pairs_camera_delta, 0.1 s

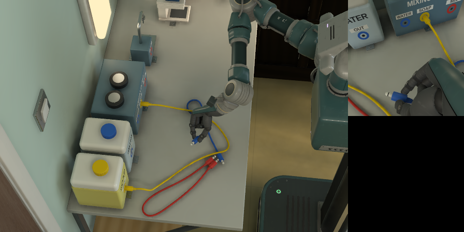R 78 69 1911, -20 92 34, -71 -37 60, 3, tips 17 35 123, 16 60 125, 7 45 63, -10 43 56, -22 42 51. Base. Camera 1736, -4 -53 -85

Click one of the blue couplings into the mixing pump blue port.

position x=-12 y=-9 z=+4 rotation rx=-1.4 ry=+9.8 rz=+11.1 grip=-3 thumb thumb_x=+1 thumb_y=+10 thumb_z=-3 index index_x=+1 index_y=-9 index_z=-3 middle middle_x=+0 middle_y=+0 middle_z=+0 ring ring_x=+0 ring_y=+0 ring_z=+0 little little_x=+0 little_y=+0 little_z=+0 | base forward=+0 left=+0 turn_left=+0.0
